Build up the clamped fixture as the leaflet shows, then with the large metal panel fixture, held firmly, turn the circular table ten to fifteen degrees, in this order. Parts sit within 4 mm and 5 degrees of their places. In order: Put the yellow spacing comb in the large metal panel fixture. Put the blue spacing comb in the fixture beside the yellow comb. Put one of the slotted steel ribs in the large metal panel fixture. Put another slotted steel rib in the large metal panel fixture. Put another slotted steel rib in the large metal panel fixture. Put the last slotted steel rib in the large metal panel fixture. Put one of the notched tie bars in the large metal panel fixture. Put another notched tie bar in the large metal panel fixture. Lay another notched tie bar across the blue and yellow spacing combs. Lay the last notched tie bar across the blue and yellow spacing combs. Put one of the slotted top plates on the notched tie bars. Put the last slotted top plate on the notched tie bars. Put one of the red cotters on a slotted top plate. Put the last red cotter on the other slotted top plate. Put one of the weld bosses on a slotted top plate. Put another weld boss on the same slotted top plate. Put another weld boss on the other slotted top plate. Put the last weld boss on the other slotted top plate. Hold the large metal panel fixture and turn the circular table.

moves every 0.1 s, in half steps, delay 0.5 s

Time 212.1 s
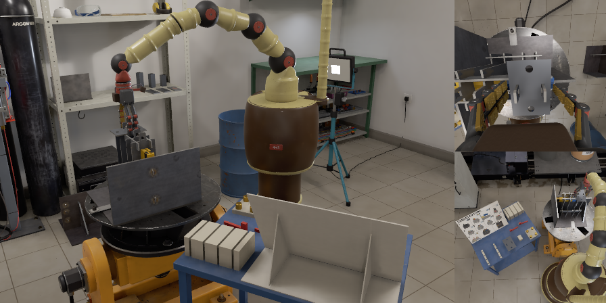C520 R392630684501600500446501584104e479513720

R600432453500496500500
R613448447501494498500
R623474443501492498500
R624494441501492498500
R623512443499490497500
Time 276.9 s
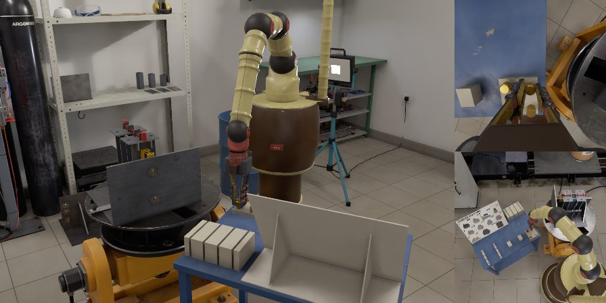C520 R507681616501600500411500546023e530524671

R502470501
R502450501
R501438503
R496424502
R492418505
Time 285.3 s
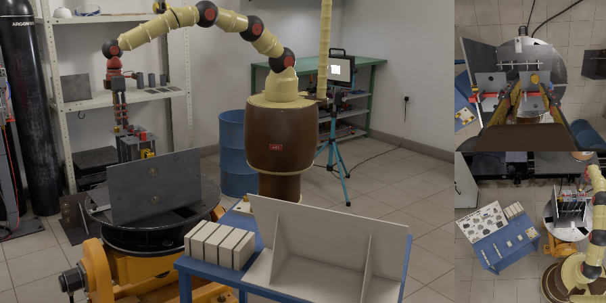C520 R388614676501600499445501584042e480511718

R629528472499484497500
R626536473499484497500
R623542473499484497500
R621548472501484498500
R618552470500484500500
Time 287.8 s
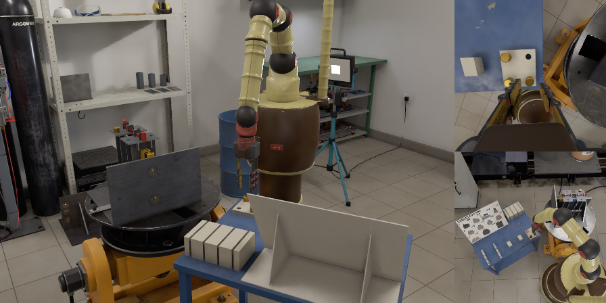C520 R515673632500600501411499546042e535511679

hold
R497498501
R496498502
hold
hold
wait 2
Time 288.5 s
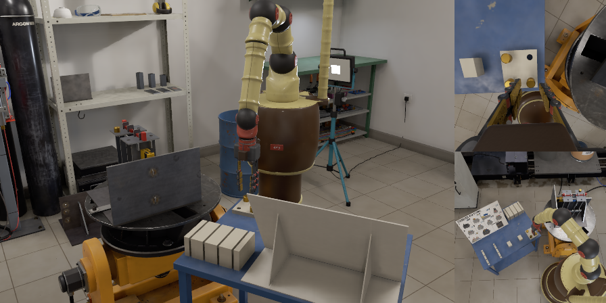C520 R516674631500600500411500546042e535512679

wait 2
R499508502
R499520502
R501534503
R500536500
R501532503
R499520502
R499508502
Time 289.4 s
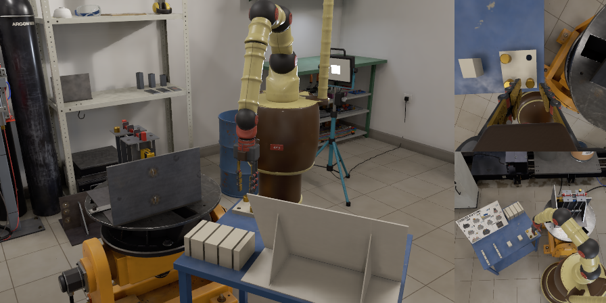C520 R515675631500600500411500546042e534513678

hold
hold
R502496501498500499460
R502498501498500499460
R499498502500500500460
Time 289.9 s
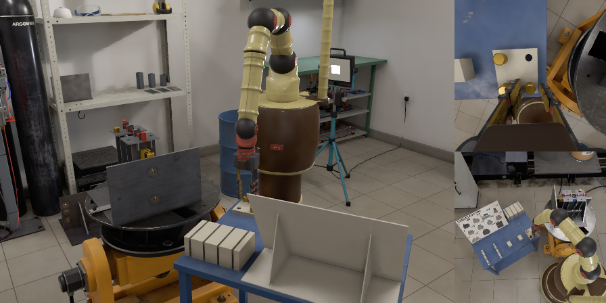C520 R515684631500600501411500546042e533520675

hold
hold
R502496501500500500463
hold
hold
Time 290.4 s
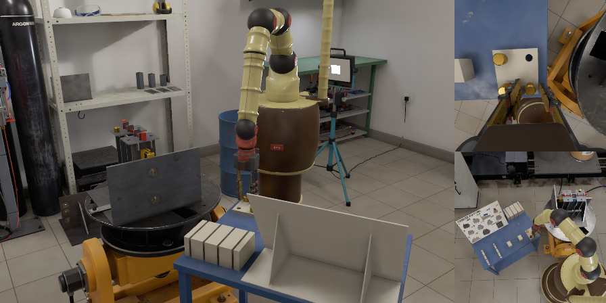C520 R515684631501600500411500546042e533520675

hold
hold
R499494502
R499486502
R501476503
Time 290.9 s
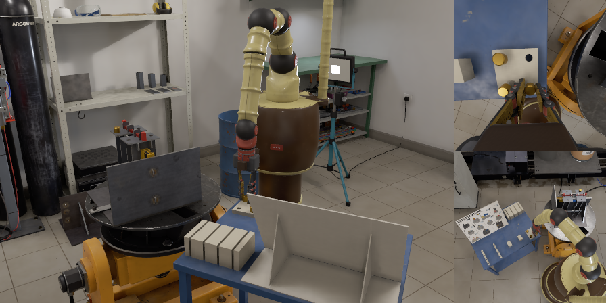C520 R515684631500600500411500546024e533520675

R501472503
R501474503
hold
R499492502
hold
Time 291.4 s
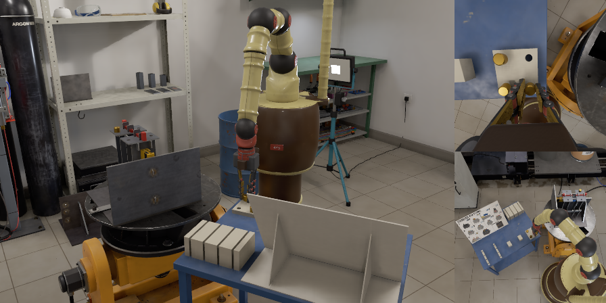C520 R515683631500600500411500546023e533520675

hold
R502484501
R502472501
R500452500
R499440502
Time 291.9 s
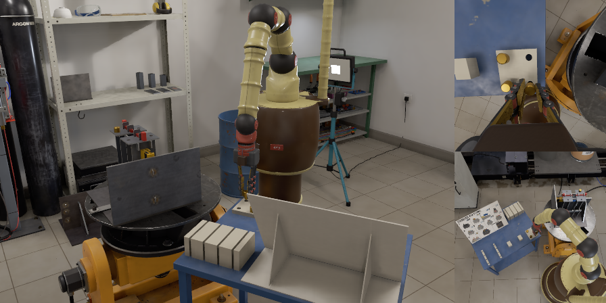C520 R515679632500600500411500546023e533516677

R495438504
R489446510
R471446518
R450440529
R428428538500502500500
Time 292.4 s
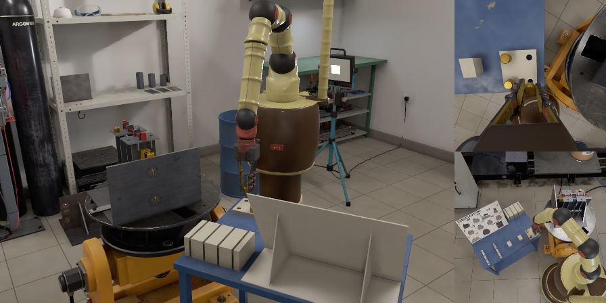C520 R515672631500600500411500546023e534512679

R413420548500504500500
R406414551502510501500
R407416554502514501500
R406416551502516501500
R405418553502518501500
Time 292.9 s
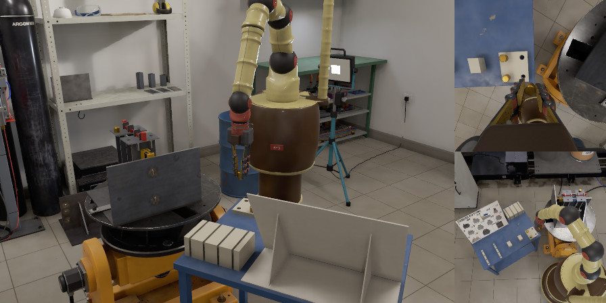C520 R508658636501600500411501546023e533502687

R404418552502520501500
R403420554502520501500
R401422553502520501500
R401426553502518501500
R400438550502518501500
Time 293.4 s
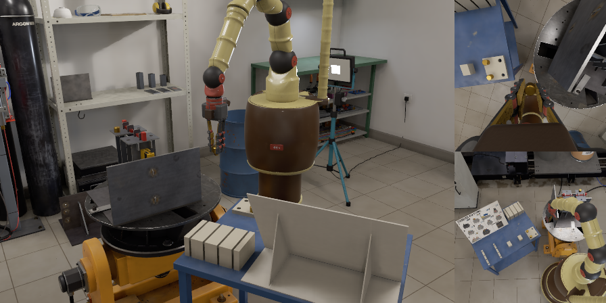C520 R483636649501600499417501555023e526489704

R399452549502518501500
R394470553502518501500
R385482555502518501500
R382494560502518501500
R381498559501518503500
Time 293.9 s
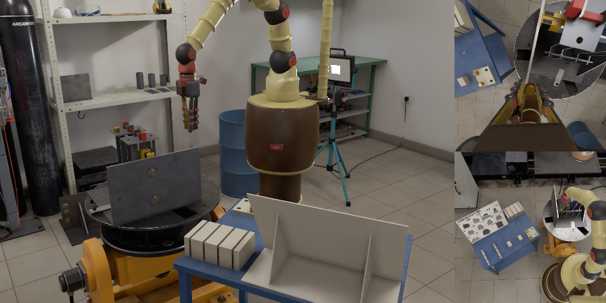C520 R457617663501600499427502569023e520482717

R389502557501514503500
R399504552501510503500
R416508543501506503500
R433510534500504504500
R455514524
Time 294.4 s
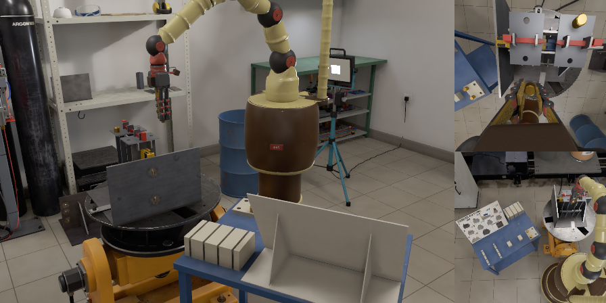C520 R427612677502600499440502580023e506487722

R472518516
R489520507
R499518502
hold
hold
